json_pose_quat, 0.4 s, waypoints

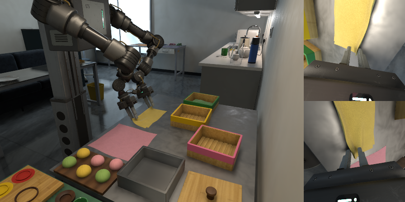R 338 -37 30, 46 -11 -88, 86 -21 47, 22. L 386 159 31, 46 -11 -88, -86 21 -47, 22. Base. Camera 711 -993 548, -25 89 -38, 96 26 -1
{"right": {"position": [0.338, -0.037, 0.030], "rotation": [0.190, 0.762, 0.600, 0.150], "gripper": 0.022}, "left": {"position": [0.386, 0.159, 0.031], "rotation": [0.153, -0.600, 0.761, -0.191], "gripper": 0.022}, "base": [0.000, 0.000, 0.000]}

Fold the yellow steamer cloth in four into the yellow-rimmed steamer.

{"right": {"position": [0.325, -0.034, 0.060], "rotation": [0.156, 0.756, 0.624, 0.124]}, "left": {"position": [0.371, 0.162, 0.059], "rotation": [0.122, -0.621, 0.757, -0.162]}}
